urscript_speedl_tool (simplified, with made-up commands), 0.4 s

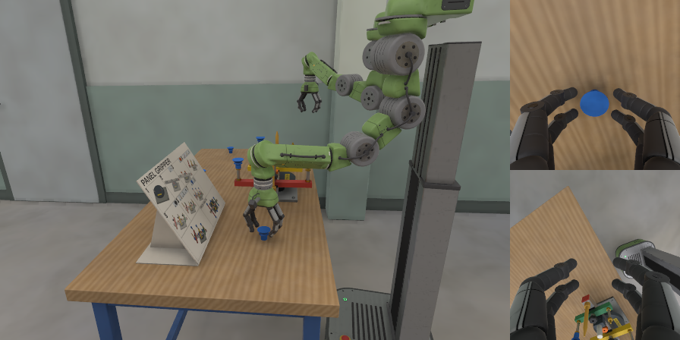R 291 276 1771, 0 100 0, 82 0 -57, 52, tips 18 -34 147, 18 34 147, -18 34 146, -18 -34 147. L 18 532 933, 0 100 1, -89 0 45, 52, tips 19 34 147, 18 -34 146, -18 -34 147, -18 34 146. Base. Camera 572, -1 33 94, 100 2 0

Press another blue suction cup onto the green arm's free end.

right: speedl(in_tool([0.000, 0.000, 0.000, 0.00, 0.00, 0.00]), a=5)
right: rq_move(149)
right: set_thumb([0.000, 0.000, 0.000])
right: set_index([0.000, 0.000, 0.000])
right: set_middle([0.000, 0.000, 0.000])
right: set_ring([0.000, 0.000, 0.000])
left: speedl(in_tool([0.000, -0.001, 0.016, 0.01, 0.00, 0.00]), a=5)
left: rq_move(149)
left: set_thumb([0.000, 0.000, 0.000])
left: set_index([0.000, 0.000, 0.000])
left: set_middle([0.000, 0.000, 0.000])
left: set_ring([0.000, 0.000, 0.000])
set_base([0.000, 0.000, 0.000])
